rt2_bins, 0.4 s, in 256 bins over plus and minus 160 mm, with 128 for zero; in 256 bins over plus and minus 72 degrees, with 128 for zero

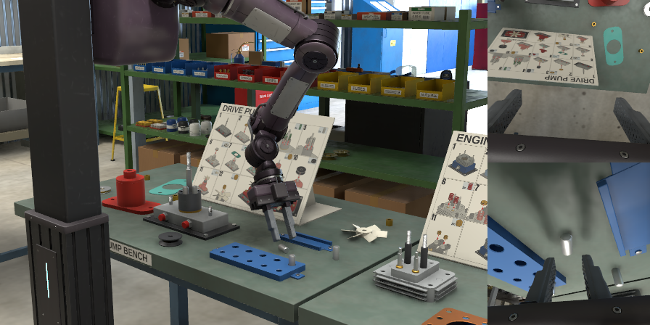R 266 -309 41, -20 -50 -85, 93 -37 0, 31. L 504 90 550, 0 0 -100, 0 100 0, 110. Base. Camera -908 -1270 574, 71 66 -23, 68 -74 -1

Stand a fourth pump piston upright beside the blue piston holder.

0 129 131 118 117 132 127 183 128 129 128 128 128 128 0 128 128 128
